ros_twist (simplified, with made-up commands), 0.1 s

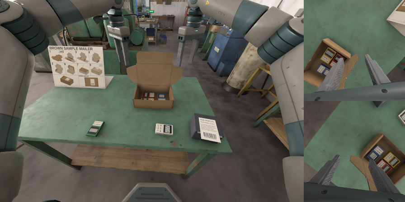R 710 -178 248, 0 0 -100, -51 86 0, 79. L 722 172 247, 0 0 -100, 73 68 0, 57. Base. Head 1 43. Camera 139 1 483, 73 1 -69, 2 -100 0

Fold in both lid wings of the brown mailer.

right_twist: {linear: {x: 0.039, y: 0.050, z: -0.105}, angular: {x: 0.00, y: 0.00, z: 0.00}}
right_gripper: {position: 0.079}
left_twist: {linear: {x: 0.030, y: -0.050, z: -0.104}, angular: {x: 0.00, y: 0.09, z: 0.02}}
left_gripper: {position: 0.057}
cmd_vel: {linear: {x: 0.000, y: 0.000}, angular: {z: 0.00}}
head: {pan: 0.00, tilt: 0.00}
